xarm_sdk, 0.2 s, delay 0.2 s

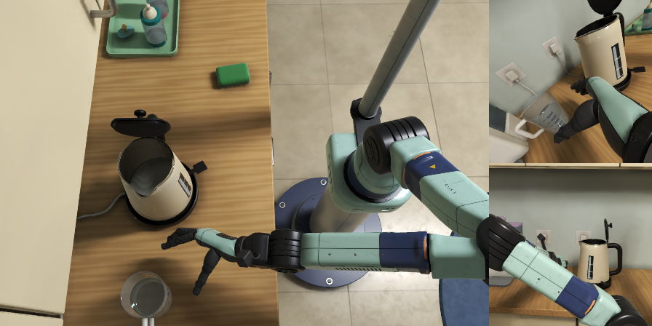R 289 -489 114, 50 -71 -50, -82 -57 0, 96, tips 15 -13 123, 21 106 124, 3 106 125, -12 107 122, -28 105 102. Camera 438 -359 1082, -37 1 -93, 1 100 0
arm.set_servo_cartesian([289.3, -489.1, 113.7, -179.7, -59.9, -55.4])
arm.set_gripper_position(850)
arm.move_thumb(15.1, -12.7, 122.7)
arm.move_index(20.9, 105.5, 124.3)
arm.move_middle(3.5, 106.5, 125.2)
arm.move_ring(-12.5, 106.8, 121.7)
arm.move_little(-28.1, 104.9, 101.9)

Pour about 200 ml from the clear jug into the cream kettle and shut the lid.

arm.set_servo_cartesian([295.9, -498.2, 107.7, -179.7, -60.0, -55.6])
arm.move_thumb(14.9, -12.3, 123.3)
arm.move_index(21.0, 105.6, 124.5)
arm.move_little(-28.6, 105.3, 101.5)
